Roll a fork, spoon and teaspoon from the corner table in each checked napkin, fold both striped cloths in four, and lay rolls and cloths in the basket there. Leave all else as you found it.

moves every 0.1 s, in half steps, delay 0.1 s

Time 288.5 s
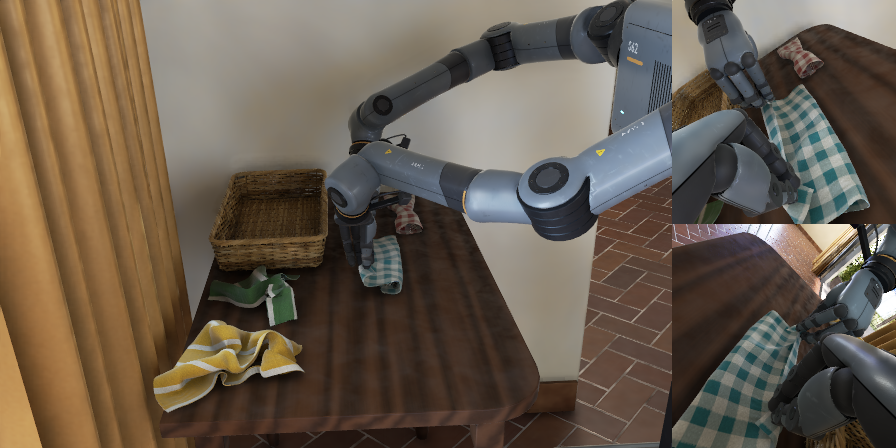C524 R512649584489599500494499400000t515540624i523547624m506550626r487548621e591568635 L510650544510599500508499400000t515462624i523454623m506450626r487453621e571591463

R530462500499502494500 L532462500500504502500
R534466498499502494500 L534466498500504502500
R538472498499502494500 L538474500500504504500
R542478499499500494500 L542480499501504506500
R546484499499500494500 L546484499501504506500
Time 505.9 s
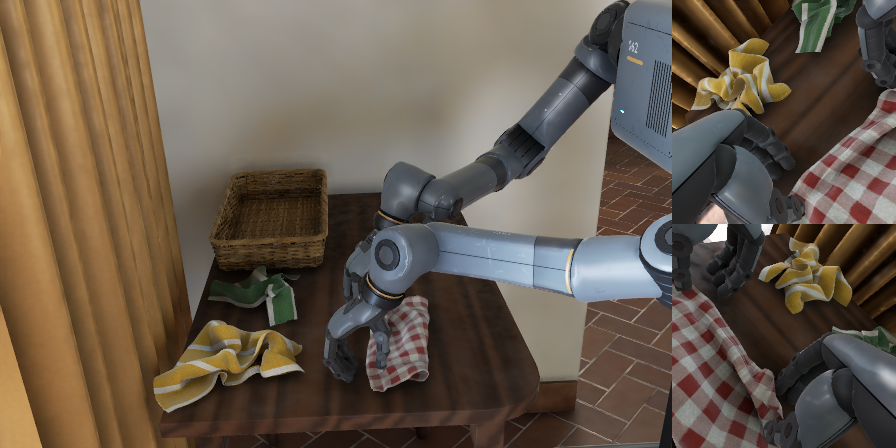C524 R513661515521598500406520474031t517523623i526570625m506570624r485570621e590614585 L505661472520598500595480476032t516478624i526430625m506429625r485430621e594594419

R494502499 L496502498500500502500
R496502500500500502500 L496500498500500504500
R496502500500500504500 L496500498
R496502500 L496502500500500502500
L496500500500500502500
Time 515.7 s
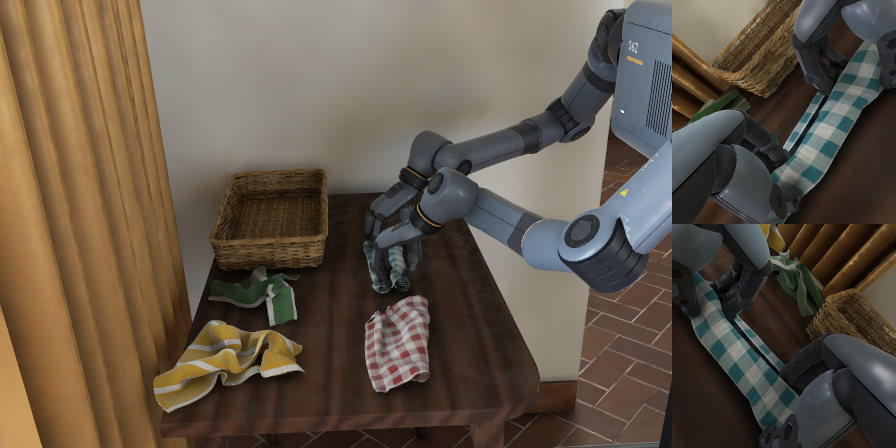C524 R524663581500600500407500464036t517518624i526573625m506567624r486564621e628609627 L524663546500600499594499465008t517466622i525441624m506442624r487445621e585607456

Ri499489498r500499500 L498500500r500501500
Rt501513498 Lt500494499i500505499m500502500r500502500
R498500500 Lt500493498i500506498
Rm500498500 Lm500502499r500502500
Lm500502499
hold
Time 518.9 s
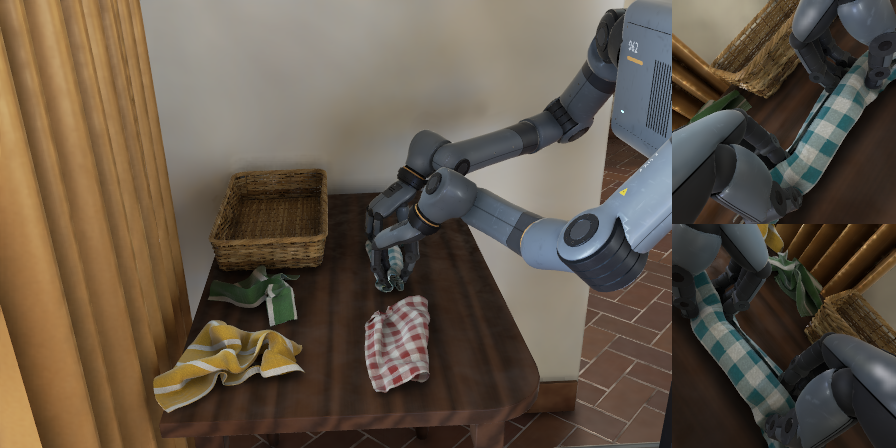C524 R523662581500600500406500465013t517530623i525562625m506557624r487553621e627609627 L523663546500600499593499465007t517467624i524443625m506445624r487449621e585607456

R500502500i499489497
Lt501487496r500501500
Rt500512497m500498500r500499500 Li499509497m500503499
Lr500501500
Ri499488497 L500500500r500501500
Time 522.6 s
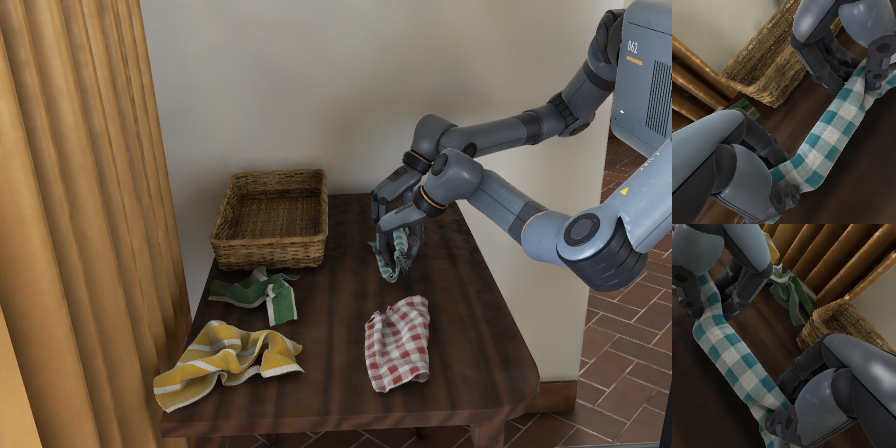C524 R526654581500600500406500465009t518532624i525560626m506553623r487550621e629606629 L525654546500600499594500465001t517464623i524444625m506447624r487451621e584606454

R518484554 L518484552e488494538
R518488554 L518488552
R516492552 L516492552
R516494552 L516496550
R516498554 L516498552
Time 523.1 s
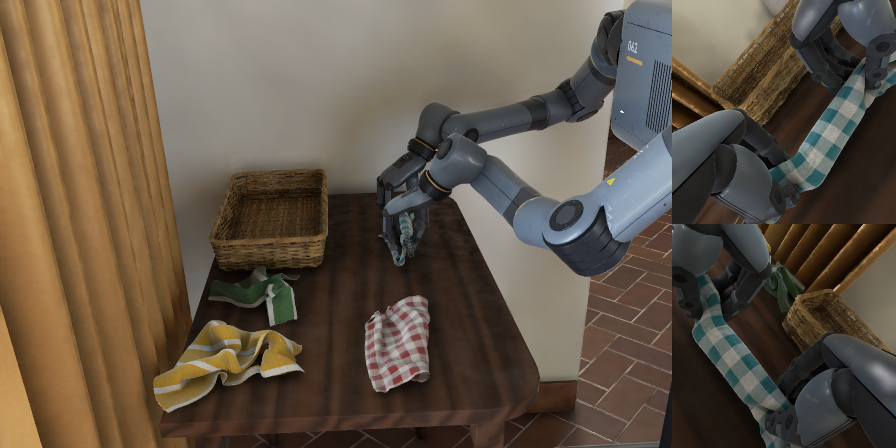C524 R530651595500600500406500465009t518532624i525560626m506553623r487550621e636599636 L530651560500600499593499465001t517464623i524444625m506447624r487451621e582605465

R517500558 L519500556500502502500
R519502558 L519500558
R517502556 L517502556e500490548
R514502553 L514504551e491480541
R514504547 L511504545e486472538
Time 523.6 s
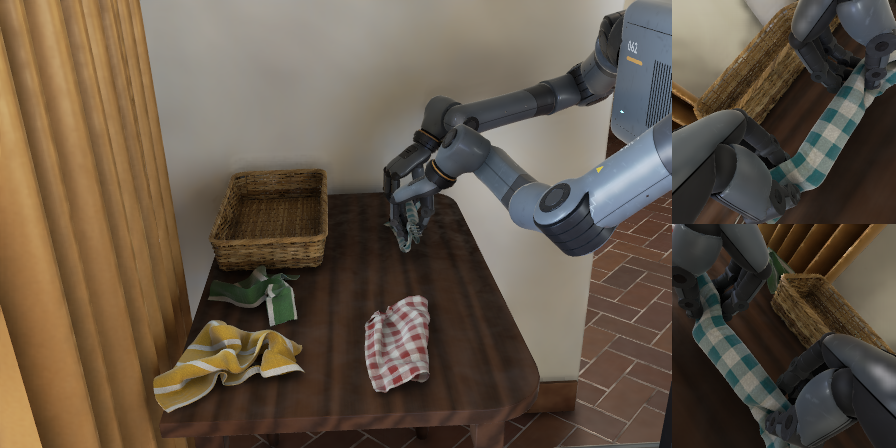C524 R534651610500600500407500464009t518532624i525560626m506553623r487550621e643591640 L534651575500600499593500464001t517464623i524444625m506447624r487451621e582604479

R509506541 L507506539e486470534
R502510538 L502510534e488470532
R496514531 L495512529e489470527
R489514523 L488514521e489472525
R484514514m500500501 L481514510e490478517
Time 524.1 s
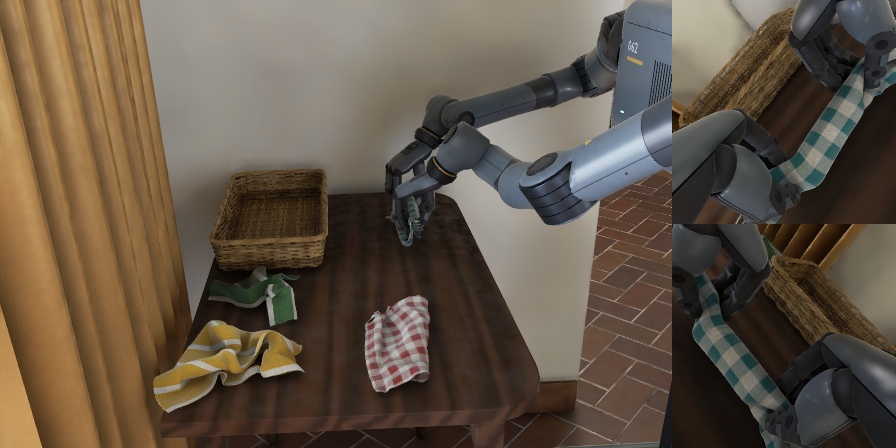C524 R536653621500600500406500465009t518532624i525560626m506553623r487550621e645588642 L536653586500600499593500464001t517464623i524444625m506447624r487451621e579596489

R479510507 L478512503e491482511
R476510503r500499500 L474510499e491480507
R476508501 L471510497e489476509
R474508501 L470508498e489474509
R474508501 L471508497e489474511
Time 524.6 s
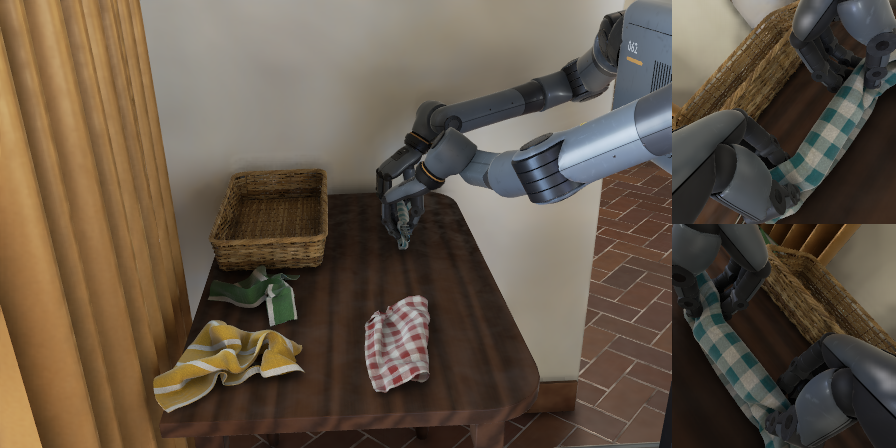C524 R530656623500600500407500464009t518532624i525560626m506554624r487550621e639590641 L530657588500600499593500464001t517464623i524444625m506447624r487451621e577590493

R476508499 L473508497e493480511
R478508499 L475506497e497486510
R480506500 L477506497e499488508
R480506500 L477506497e499490510
R482506500 L481506496500498500500e501490510
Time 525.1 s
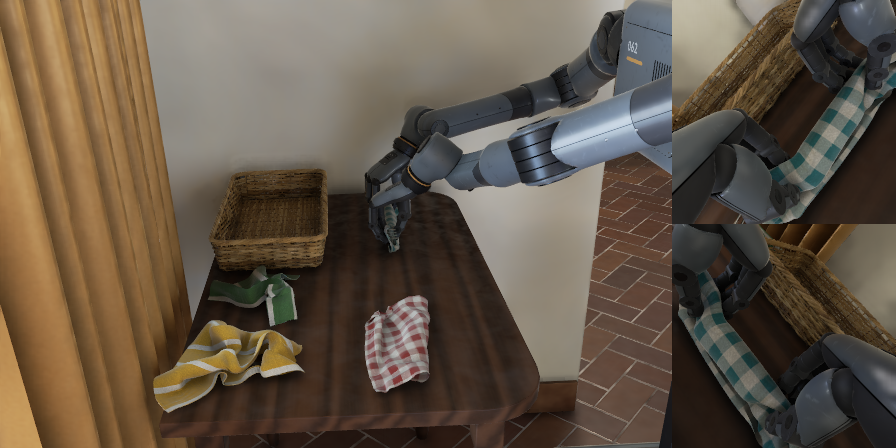C524 R524659623500600500407500464009t518532624i525560626m506554624r487549621e632593640 L523659589500600499593500464001t517464623i524444625m506447624r487451621e575585497

R484506500 L481506496e503490508
R486504500 L483506496e503492508
R488506499 L485506496e501492508
R490506499 L488506497e503490506
R492506499 L490506497e501494506
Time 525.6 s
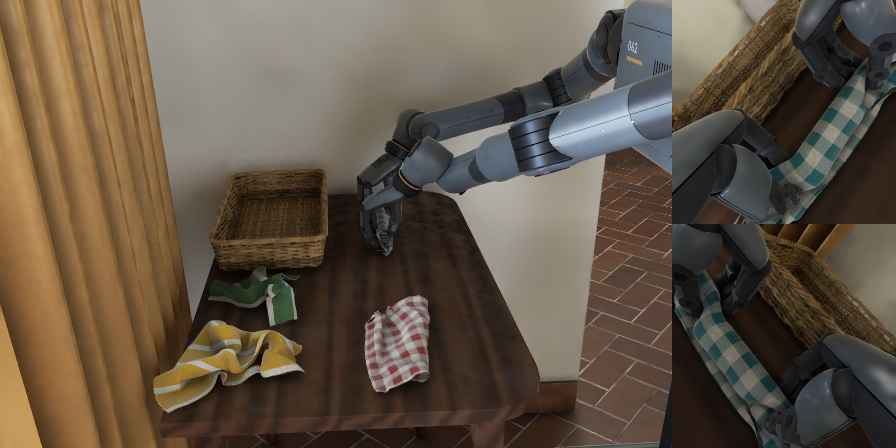C524 R519661623500600500406500465009t518532624i525560626m506554624r487549621e628595638 L519661588500600499593500465001t517464623i524444625m506447624r487451621e576583500

R494506501 L490506497e505498505
R496506500 L492504497
R498506500 L496504496
hold
hold
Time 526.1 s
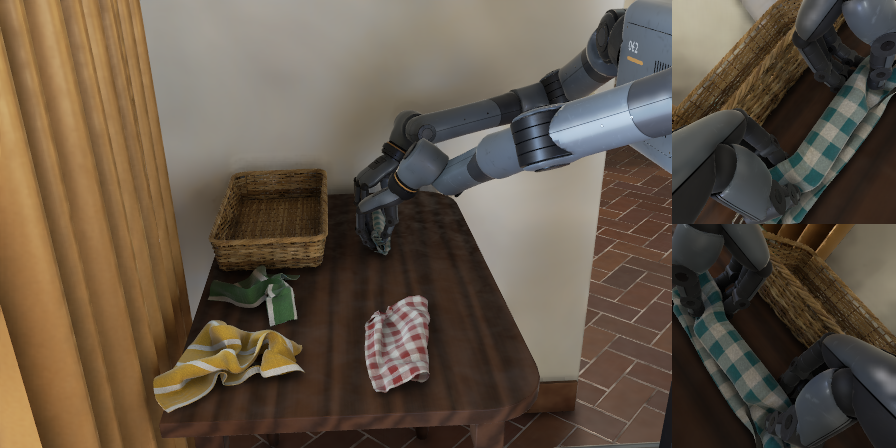C524 R517661623500600500406500465009t518532624i525560626m506554624r487549621e626596637 L517662588500600499593500465002t518464623i524444625m506447624r487451621e577582502

Rt499508498
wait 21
Rm500499499
hold
hold
Rt499505499i499493498m500502500r500503501 Lt500493498i500505498m500500499r500498501
Rt499494500i501505500m500513502r499512501 Lt500505500i501493500m500489501r499492501
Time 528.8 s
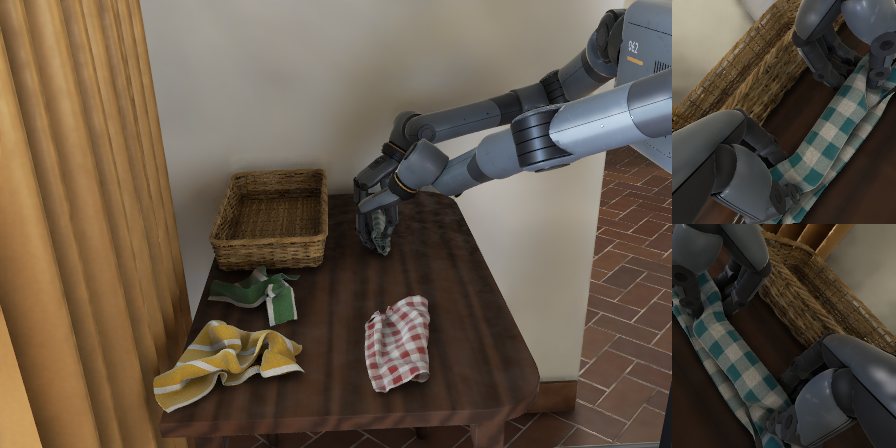C524 R517661623500600500406500465009t518532624i525561626m506554624r487549621e626596637 L517662588500600499593500465002t518464623i524444625m506447624r487451621e577582502

Rt499482500i502516499m500522501r497528501 Lt499518501i501485500m500479501r498476501
Rt499478500i502520499m500524500r497530499 L500500500t499523501i502482500m500482500r498473500
R500498498t499482500i502518499r498520499 Li502482500m500487500r498481499
Ri501509499m500509499r499509499 Li501489500m500491500r499491499
Rt500498500 Lt500503500r500496499
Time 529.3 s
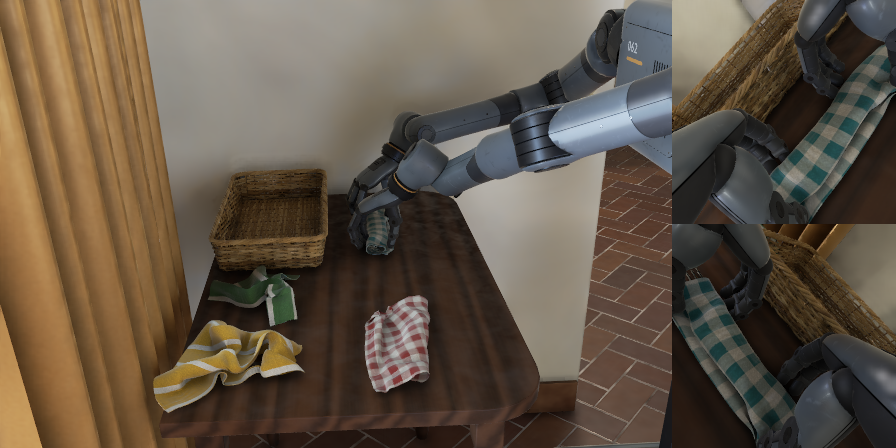C524 R517662623500600500407500464055t517510624i527582625m506581625r484582621e626596637 L517662588500600499593500465045t517485624i526423625m506424625r485423621e577582502

Rm500502500 Li500499500
R500500500
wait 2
R500498500
L500498498
R500496500
L500498500
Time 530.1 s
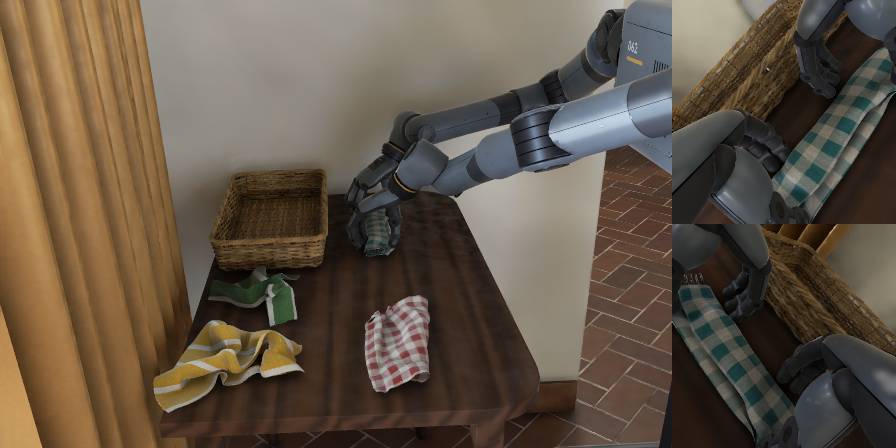C524 R517662623500600500407500464058t517509624i527584624m506584625r484583621e626596637 L517662588500600499593500464050t517487624i527420625m506420625r484420621e577582502

hold
R502498500 L500498500
hold
R500498498 L500498500
R500496498
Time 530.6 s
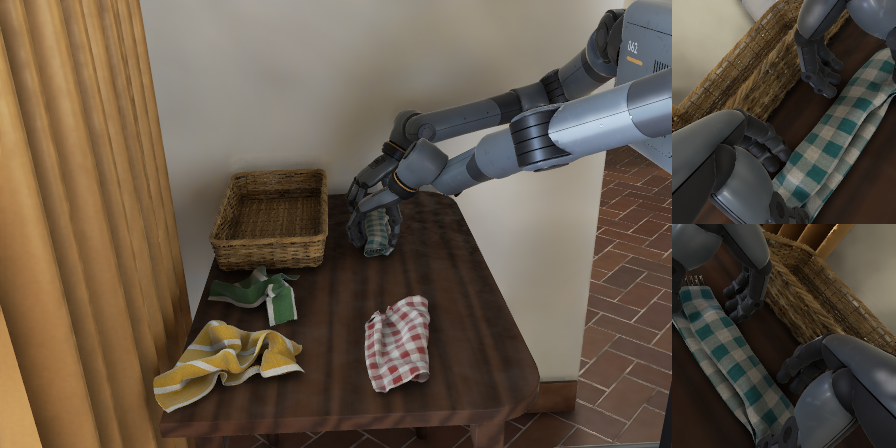C524 R518661623500600500407500464058t517509624i527584624m506584625r484583621e626595638 L517662588500600499593500464050t517487624i527420625m506420625r484420621e577582502

L500498500
R500498500
hold
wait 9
R500492500 L502492500
R500486500 L502484500
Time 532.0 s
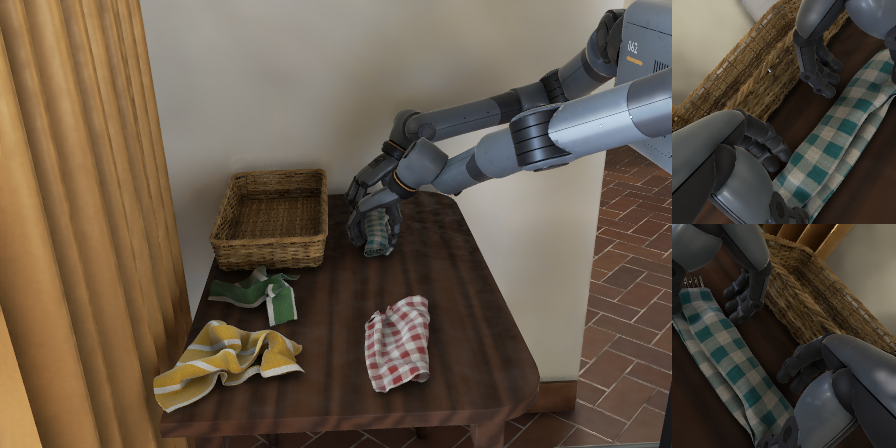C524 R517660623500600500407500464058t517509624i527584624m506584625r484583621e626595638 L517661588500600499593500464050t517487624i527420625m506420625r484420621e576581501

R500480500 L500478498
R502476500 L500474498
R502472500 L500472500
R500470500 L500472498
R502466496 L505468493
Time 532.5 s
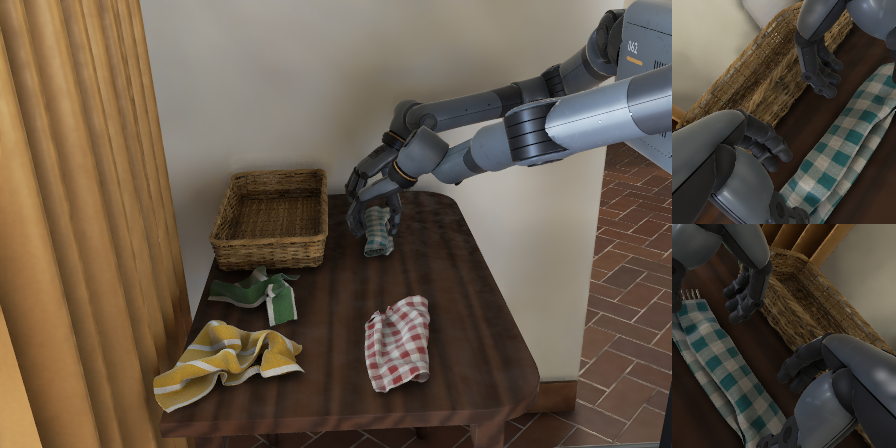C524 R518654623500600500407500464058t517509624i527584624m506584625r484583621e627593639 L517655588500600499593500464050t517487624i527420625m506420625r484420621e574579499

R507462491 L508462485
R513456488 L511458477e471470461
R515454486 L513458474
R509470491 L510474483
L504490496
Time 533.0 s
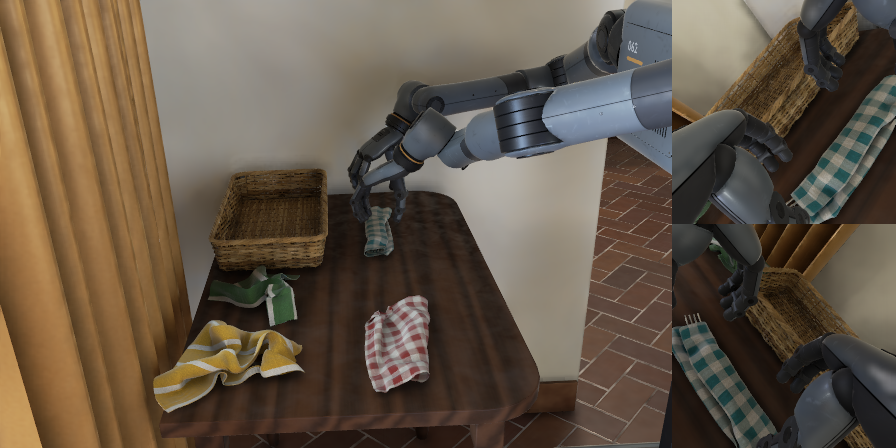C524 R520643621500600500407500464058t517509624i527584624m506584625r484583621e630588642 L520644583499600500593500464050t517487624i527420625m506420625r484420621e567572490

hold
hold
hold
hold
L500500498
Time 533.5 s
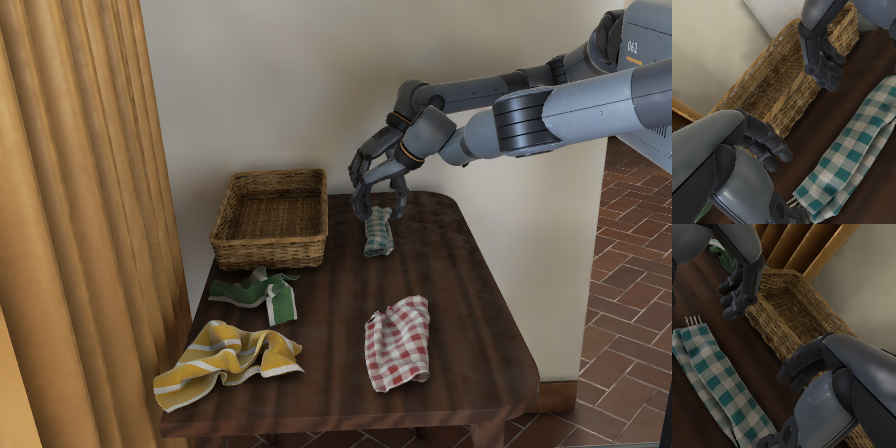C524 R520643621500600500407500464058t517509624i527584624m506584625r484583621e630588642 L520644583500600499593500464050t517487624i527420625m506420625r484420621e567572489

R500498500 L500500498
hold
hold
hold
R506496469500502500500t500505500i499494501m500494500r500495500 L506494461t500505500i500495500m500495500r500495500
R511494438500506500500t500511500i499488500m500489500r501489500 L509488422500502500500t500507500i501493500m500493500r499493500
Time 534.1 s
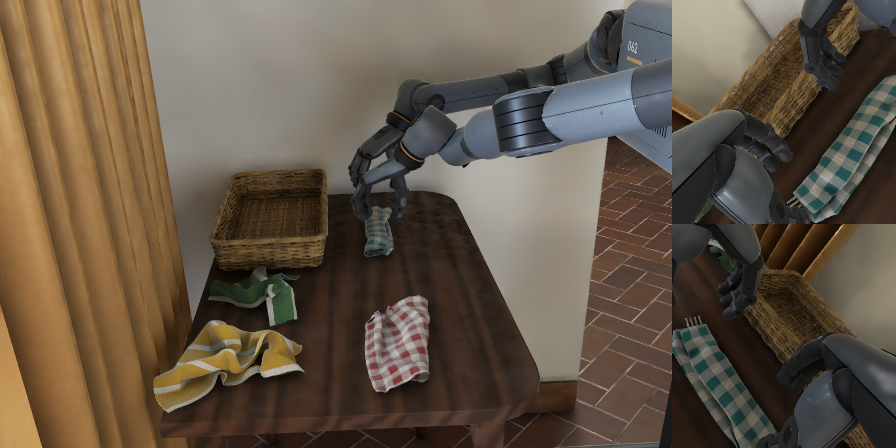C524 R520643621500600500407500464058t517509624i527584624m506584625r484583621e630588642 L520644583500600499593500464050t517487624i527420625m506420625r484420621e567572489

R511494424500508500500t500511500i499488500m500488500r501488500 L511486406
R511494424500506500500t500511500i499488500m500488500r501488500 L511486404e485482407
R512496430500506500500t500510500i499488500m500488500r501487500 L509488408500502498500e492478410
R512498432500506500500t500510500i499489500m500489500r501489500 L510490412e500480409
R512498432500506500500t500510500i499494500m500494500r501494499 L510494410e508484409
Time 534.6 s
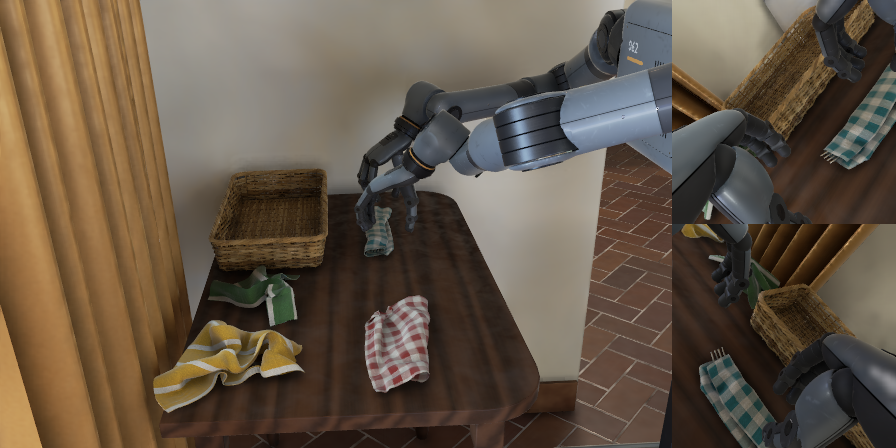C524 R523641602500600500405500470026t517524624i525566625m506566625r486566621e630593639 L522640560499600500593501463063t516493624i527413625m506413625r484413621e562568464

R512498430500506500500t500504500i500497500m500497500r500497499 L507492407e512484414
R510498430500506500500t500501499i500498499r500499500 L507494409500502498500e518482415
R510498430500506500500t501505498i500496499m500498499 L508496411e524482417
R512500432500506500500t500502500i500501500m500499500 L506496411e529480420
R512500432500506500500i500501501 L506498411498502498500
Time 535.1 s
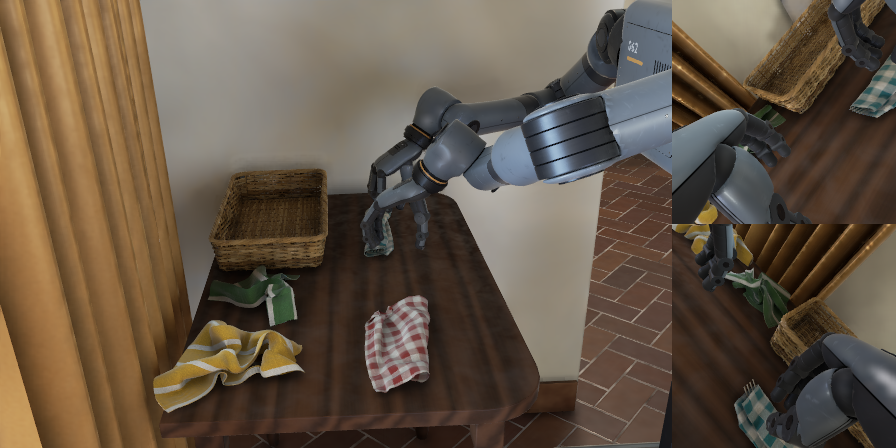C524 R526641583500600501403500476009t517533623i524558624m506559625r486560621e627601634 L524638535499600500592501462064t516493624i527413625m506413625r484413621e566564440

R510500432500506500500 L504500411
R510500432500508500500 L504500411500502498500
R510504434498508500500 L504502411
R510508434498510500500 L504504411500504500500e547476440
R510514434500512500500 L502504411e548472446
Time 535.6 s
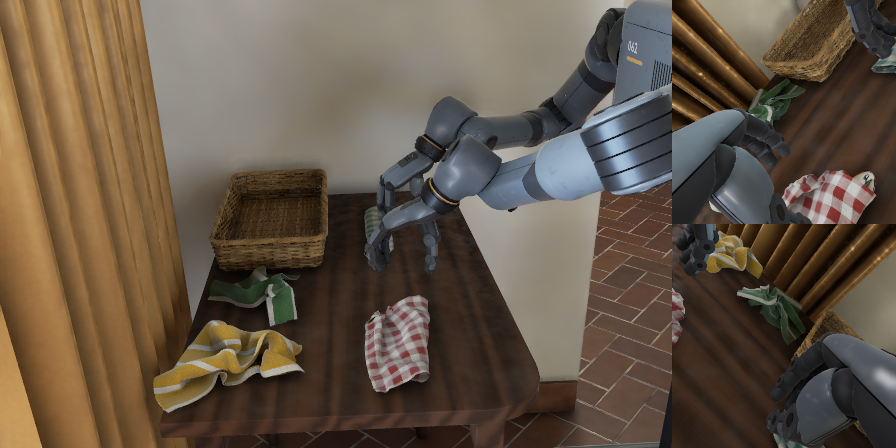C524 R529641565500600500402500483009t517534624i525559625m506559625r486560621e622609625 L525638510500600500592500460064t517493624i527413625m506413625r484413621e577559420

R510520434500512500500 L500504409500502500500
R510524434500510500500 L500508409500502500500
R510528434500510500500 L500510409500502498500
R510530434500510500500e485518453 L500510411500504498500
R509528441500510500500 L498510418
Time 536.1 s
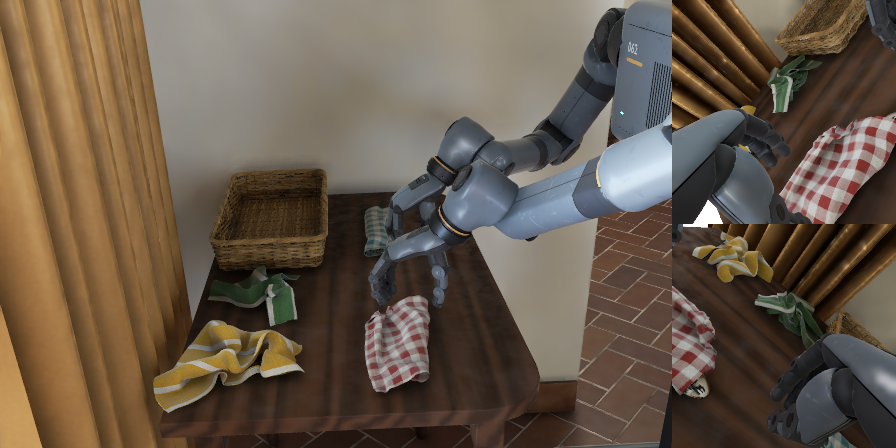C524 R532648545500600500400500495009t517534624i525559625m506559625r486560621e616619610 L525640483500600500590500457064t517493624i527413625m506413625r484413621e595552404

R506518465 L498506450
R503506490500502500500 L500504484500500500500
hold
hold
L500498500
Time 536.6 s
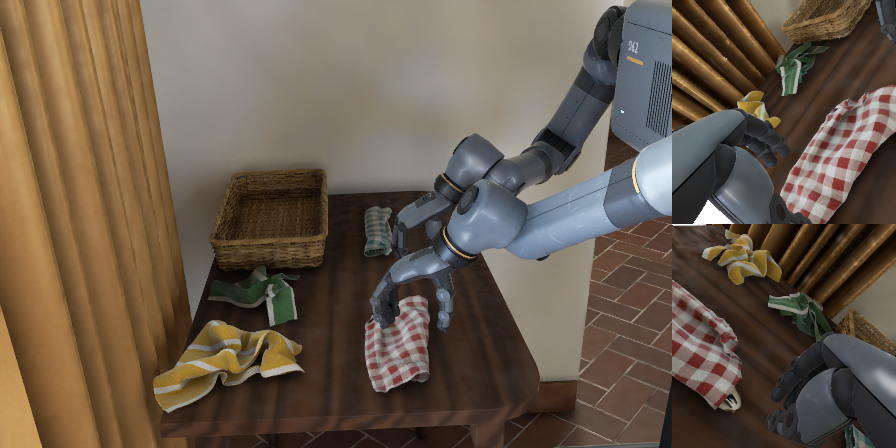C524 R533651538500600500400500498009t517534624i525559625m506559625r486560621e615620606 L525641474500600500590500456064t517493624i527413625m506413625r484413621e598551402

hold
R500500500
R500502502
hold
hold
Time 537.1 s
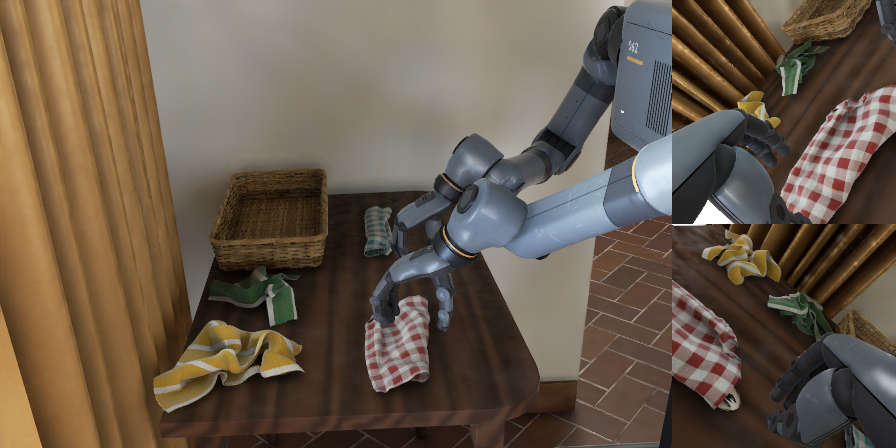C524 R533651539500600500400500498009t517534624i525559625m506559625r486560621e615620606 L525641474500600500590500456064t517493624i527413625m506413625r484413621e598550402

hold
R500516498
R500532498
R500534500
R500530498
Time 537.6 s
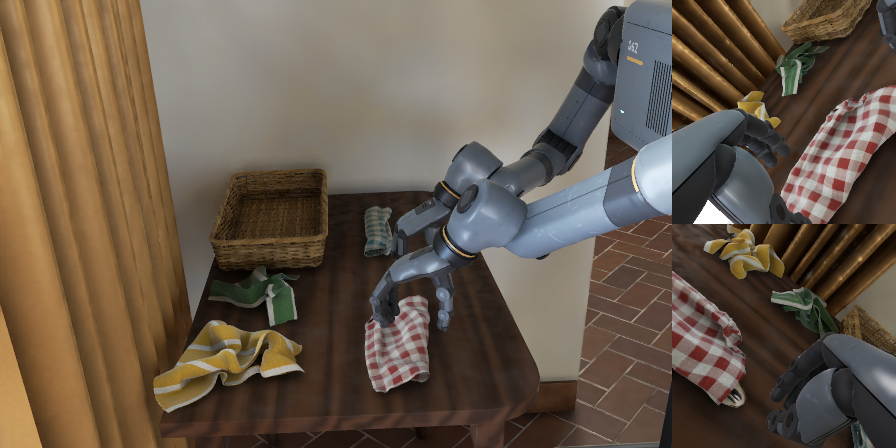C524 R533656539500600501400500498009t517534624i525559625m506559625r486560621e617621606 L525641474500600500590500456064t517493624i527413625m506413625r484413621e598550402

R502526496
R502522496
R499518494
R499514492
R499508492
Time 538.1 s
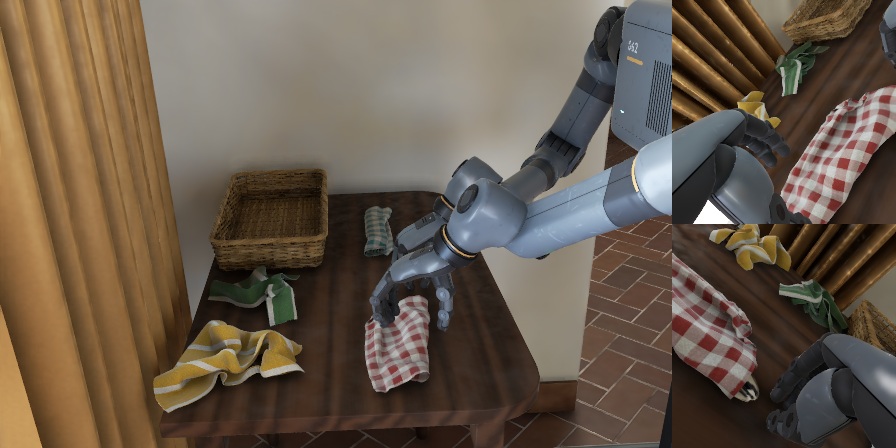C524 R533662537500600500400500498009t517534624i525559625m506559625r486560621e617621605 L525641474500600500590500456064t517493624i527413625m506413625r484413621e598550402

R499502490
R499500490
R499500490
R499500488
R499498488
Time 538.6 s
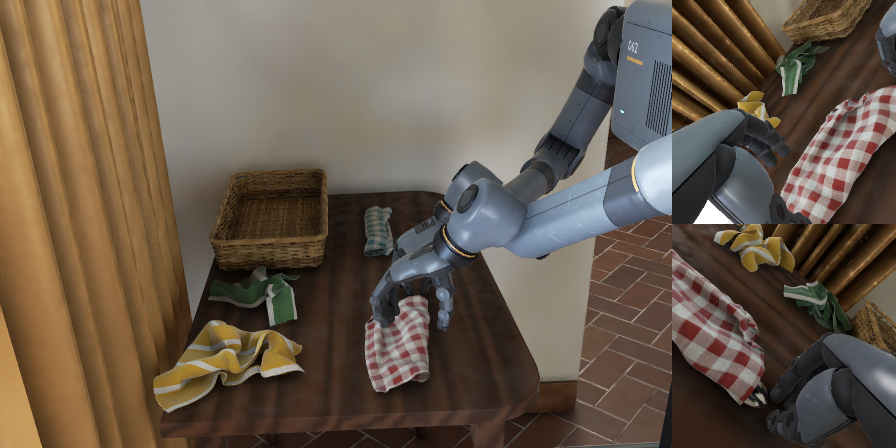C524 R533662535500600500400500498009t517534624i525559625m506559625r486560621e617622603 L525641474500600500590500456064t517493624i527413625m506413625r484413621e598550402

R499498488
R499500488
R498500486
R498500486
R500500486
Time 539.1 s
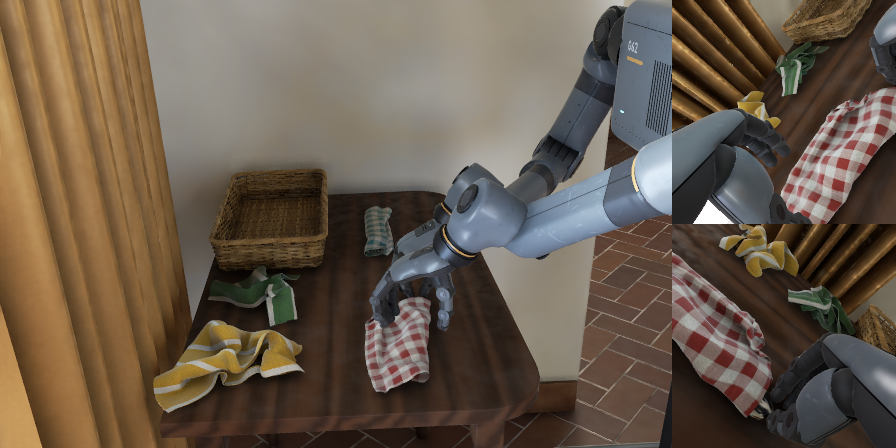C524 R532662531500600500400500498009t517534624i525559625m506559625r486560621e615622600 L525641474500600500590500456064t517493624i527413625m506413625r484413621e598550402

R500500486e489500493
R499500490i500500499
hold
hold
Rt500501500
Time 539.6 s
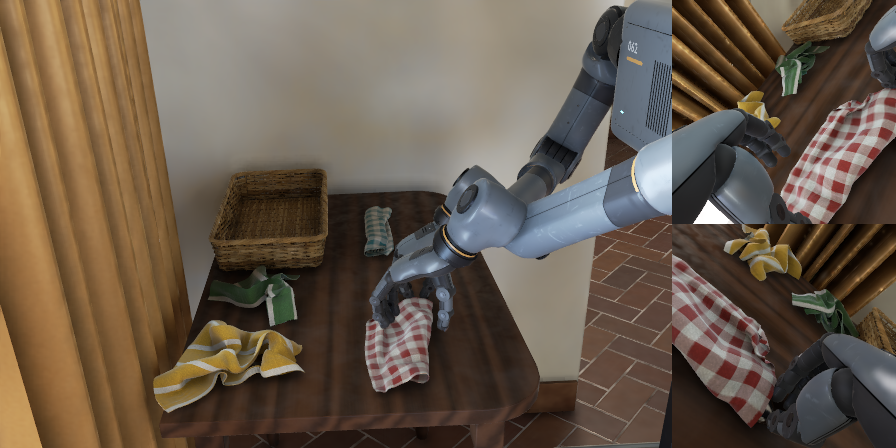C524 R532662529500600500400500498009t517534624i525559624m506559625r486560621e613623599 L525641474500600500590500456064t517493624i527413625m506413625r484413621e598551402

Rt500498500i500503501m500503500r500503500 L500502500
R500492504t500492500i501509501m500509500r499508500 L500506500
R503484508t500487500i501513501m500512500r499512500 L500510502
R503476506t500483500i502516500m500513500r499515500 L502510502500502500500
R500470502500496500500t500482500i502517500m500514500r498517500 L502510502
R499460492500492500500t500482500i502517500m500516500r499514500 L502510502
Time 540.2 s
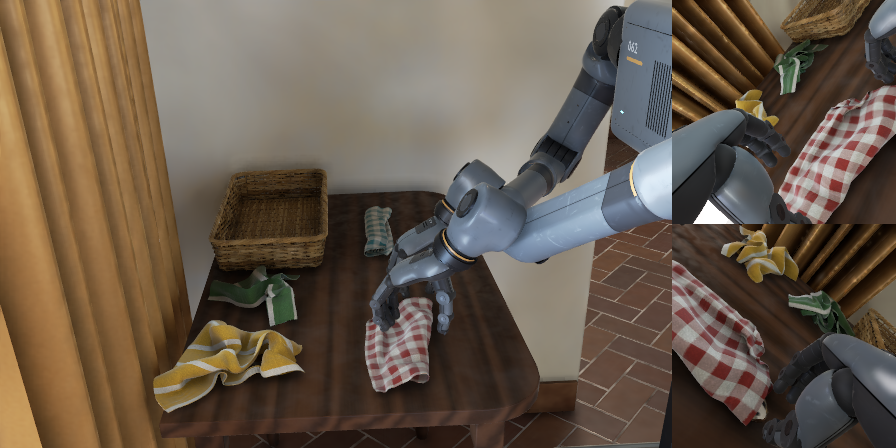C524 R532659530500600500400500498034t517522624i526572625m506571625r485572621e614622600 L525643474500600500590500456064t517493624i527413625m506413625r484413621e598552402

R500458484500492498500t500484500i501516500m500517500r499515500 L502512502500502500500
R499470478500492500500i501510499m500513499r499511500 L502512500
R499486476500490500500 L502510500
R501494474500490500500m500503500 L502510502
R501498472500490500500 L502510502500502500500
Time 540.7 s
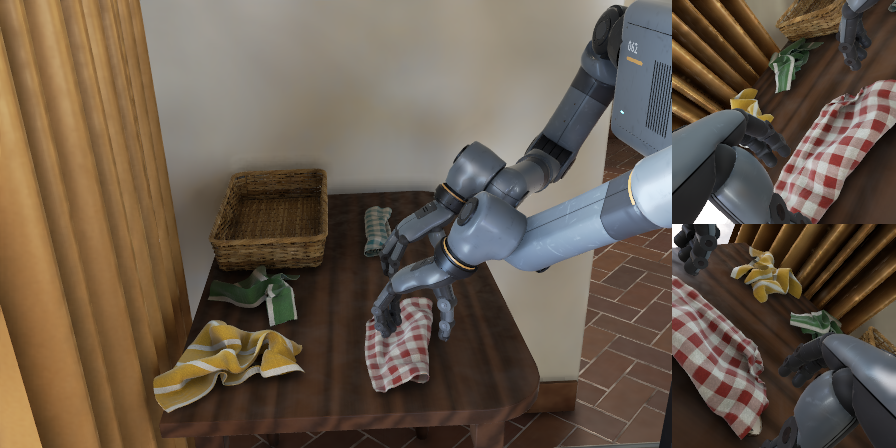C524 R532651524500600500401500489077t517500624i528594625m506593624r483593621e609622598 L526646475500600500589500455064t517493624i527413625m506413625r484413621e598554403

R500500468500492500500 L502512502
R500500466500492500500 L502512502500502500500
R502500464500490500500e480496486 L500510502
R502500464500492500500 L500510502
R501500478500496500500
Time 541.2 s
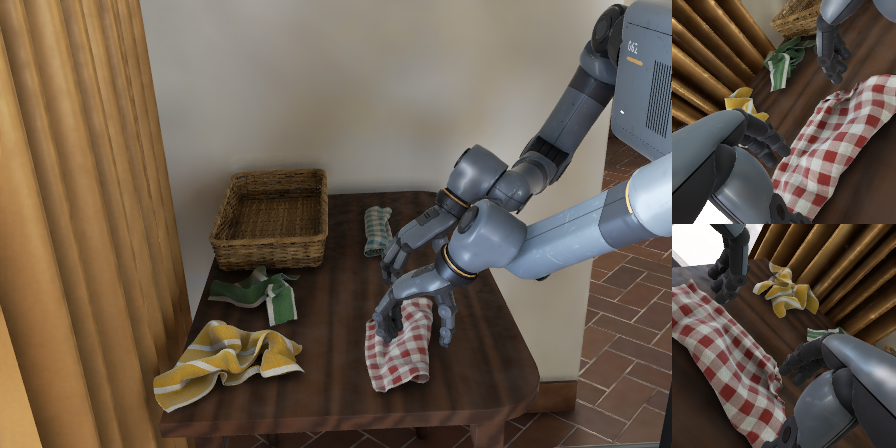C524 R532651516500600500402500481078t517500624i528594624m506594625r483593621e606621594 L526649475500600500588500453064t517493624i527413625m506413625r484413621e597556403

hold
hold
L502500500
hold
hold
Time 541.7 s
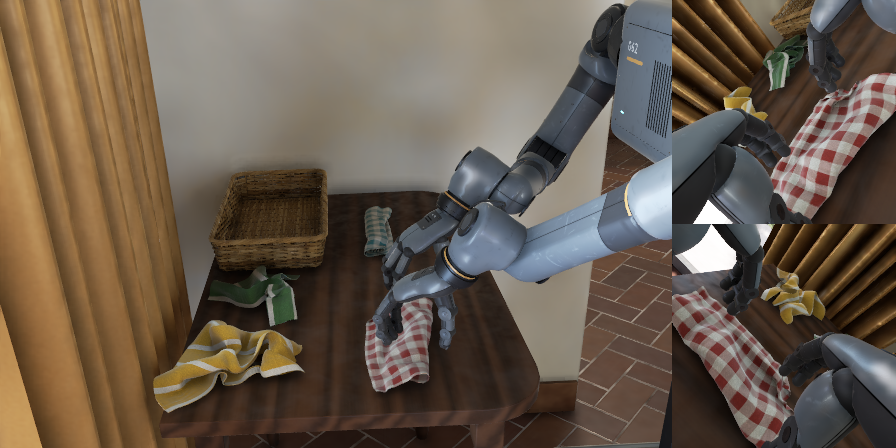C524 R532651513500600500402500480078t517500624i528594624m506594625r483593621e604621593 L527650475500600500588500453064t517493624i527413625m506413625r484413621e597557403

hold
R498512500t500499500i500498500r500499500 L494510501t500503500i500498500m500498500r500498500e493504505
R496524500t500504501i500496501m500499500 L488522503e485512510
R496530500t500501500i500499501m500498500 L490528503t500502500i500498500m500498500e487518510
R498528500i500499500m500499500 L496528500r500499500
R502526500t500504500i500496500m500499500 L500524500
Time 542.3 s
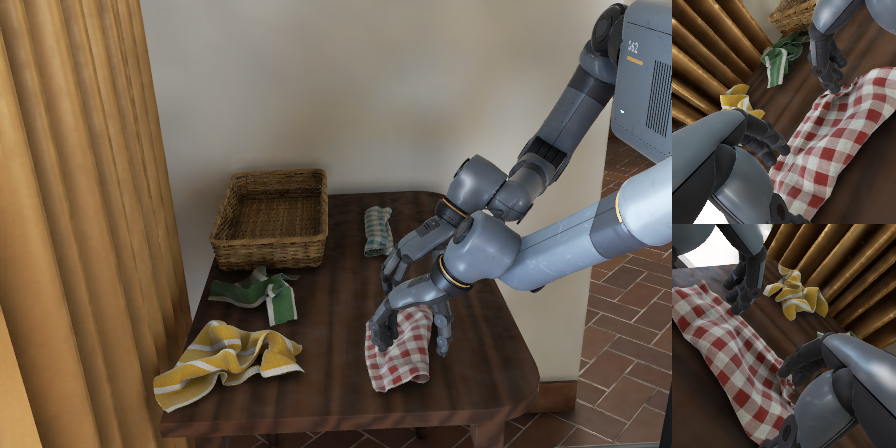C524 R532655513500600500402500480074t517501624i528591625m506593625r483593621e605621593 L525654475500600499588499453068t516496624i527411625m506411625r484411621e595559405

R502522500t500509501i500494500m500498500 L502524500
R500518500t500499500i500502500m500499500 L500520502
R500516500t500496499 L500518500
R500516500m500501500 L498514500
R500512500 L500512500
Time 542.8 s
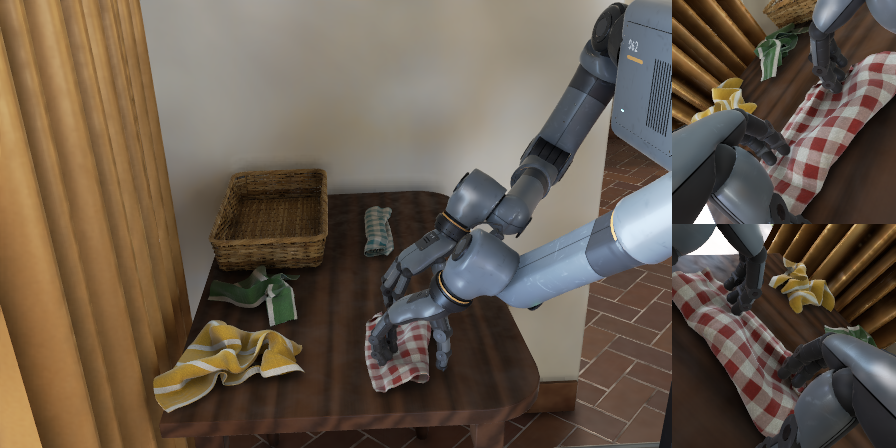C524 R532661513500600500402500480072t517503624i528591625m506592625r483593621e607621593 L525660475500600500588500453068t516496624i527411625m506411625r484411621e594564406

R500508500 L500508500
R500506500 L500506500
hold
hold
hold
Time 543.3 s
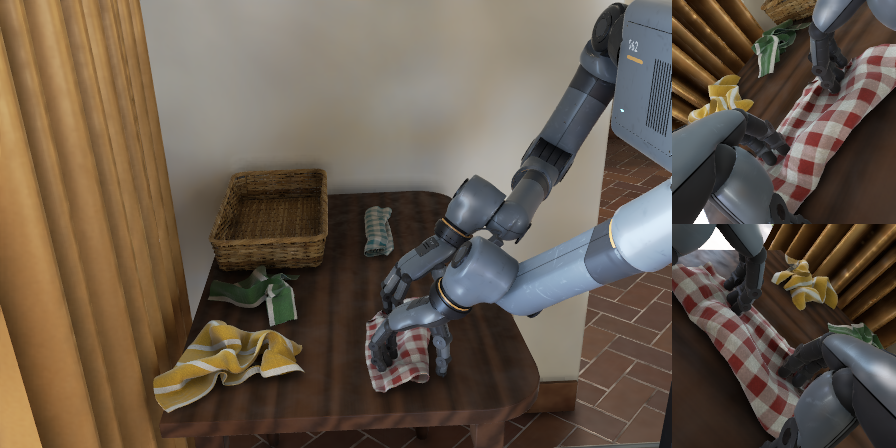C524 R532663513500600500402500480075t516501624i528592625m506592625r483593621e607622592 L525662476500600500589500454068t516496624i527411625m506411625r484411621e594566406

Rt500503500i500499500m500497500r500498500 L500500500500502500500t500498500i500502500m500503500r500503500
Rt500505500i500496500m500495500r500496500 Lt500495500i500505500m500505500r500505500
Rt500505500m500495500r500496500 L502500500m500505500r500505500
Rt500505500i500496500m500495500r500496500 Lt500496500i500505500m500505500r500505500
Rt500505500i500496500m500495500r500496500 Lt500496500i500505500m500505500r500505500
Rt500504500i500496500m500495500r500495500 Lt500496500i500505500m500505500r500505500
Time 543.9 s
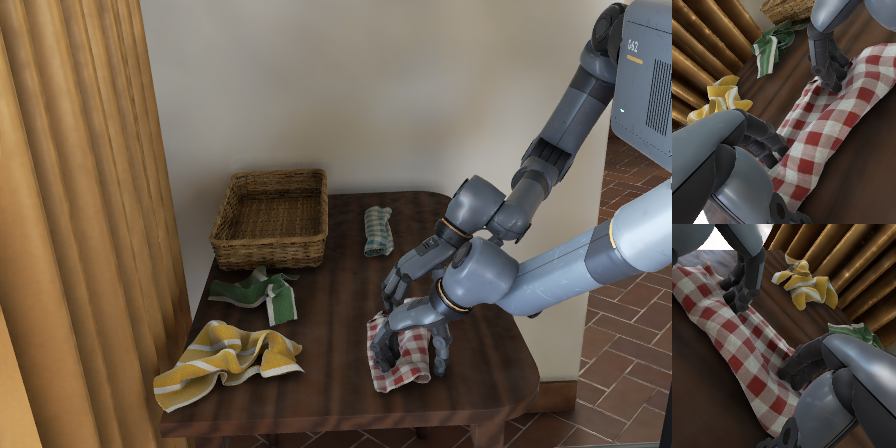C524 R532663513500600500402500480065t517506624i527588625m506587625r484588621e607622592 L525663475500600500588500453059t516491624i527416625m506416625r484416621e594565406

Rt500504500i500496500m500495500r500495500 Lt500496500i500505500m500505500r500505500
Rt500504500i500496500m500495500r500495500 Lt500496500i500505500m500505500r500505500
Rt500504500i500496500m500495500r500495500 Lt500496500i500505500m500506500r500505500
Rt500504500i500496500m500495500r500495500 Lt500496500i500505500m500506500r500505500
Rt500504500i500495500m500495500r500495500 Lt500496500i499505500m500506500r500505500
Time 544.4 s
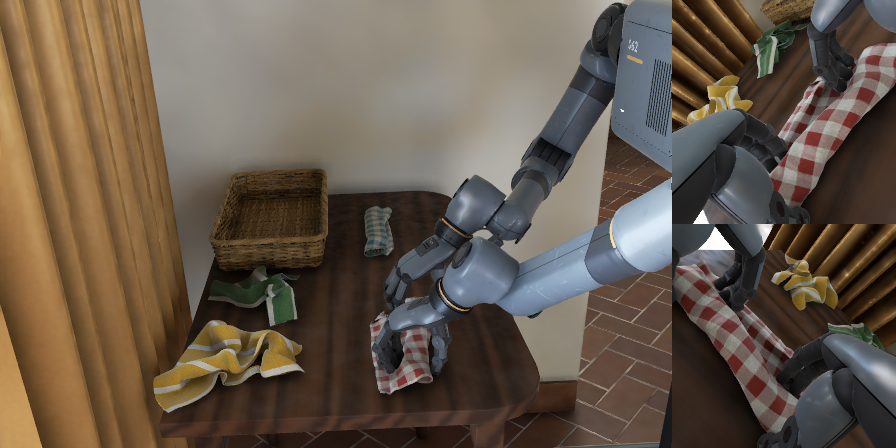C524 R532663513500600500402500480051t517513624i527581625m506579625r484581621e607622592 L525663475500600500588500453045t517485624i526424625m506425625r485424621e594565406

Rt500504500i500495500m500495500r500495500 Lt500496500i499505500m500506500r500505500
Rt500504500i499494500m500495500r500495500 Lt500495500i499506500m500506500r500505500
Rt500504500i499494500m500495500r500495500 Lt500495500i499506500m500506500r500505500
Rt500504500i499494500m500494500r500494500 Lt500495500i499506500m500506500r500505500
Rt500504500i499494500m500494500r501494500 Lt500495500i499506500m500506500r500505500
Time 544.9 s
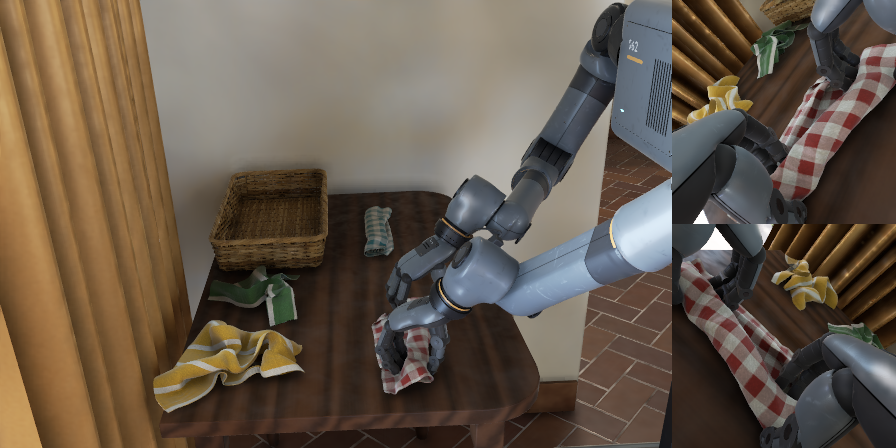C524 R532663513500600500402500480037t517518624i526573625m506571625r485573621e607622592 L525663475500600500588500453029t517479624i525432625m506434625r486432621e594565406

Rt500504500i499494500m500494500r501494500 Lt500494500i499506500m500506500r500505500
Rt500505500i499493500m500494500r501494500 Lt500494499i499507499m500506499r500505500
Rt500505500i499493500m500494500r501494500 Lt500493499i499508499m500507499r500505500
R500502500t500506500i499492499m500494500r501494500 L500502500t500493499i499508499m500507499r500505500
Rt500507500i500495499m500494500r501494500 Lt500498500i499507499m500507499r500505500
